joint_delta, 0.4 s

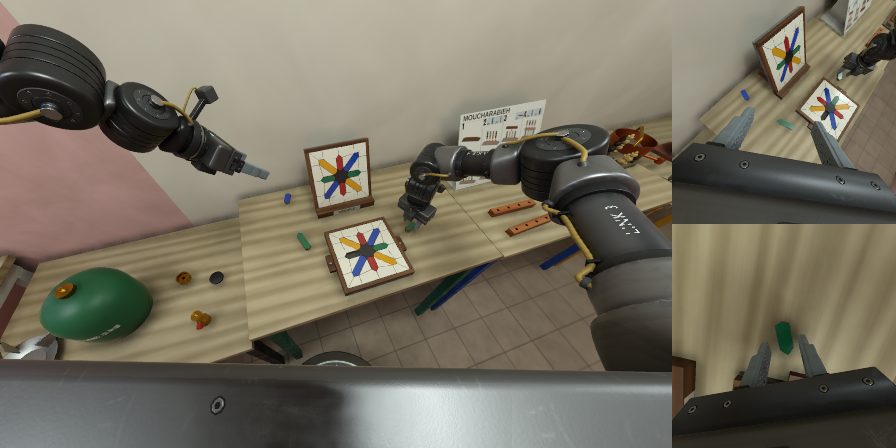R joints 86 20 -120 74 -61 -7 12, 613 -263 847, 15 -15 -98, -72 -69 0, 39. L joints 118 52 -109 126 -49 -6 -56, 535 202 1155, 47 -43 -77, -67 -74 0, 80. Torso joints 800. Base. Head 1 53. Camera 124 1 1487, 60 1 -80, 2 -100 0

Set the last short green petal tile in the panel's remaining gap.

R492503506473505526492500 L500499500499500500501500 B500500500
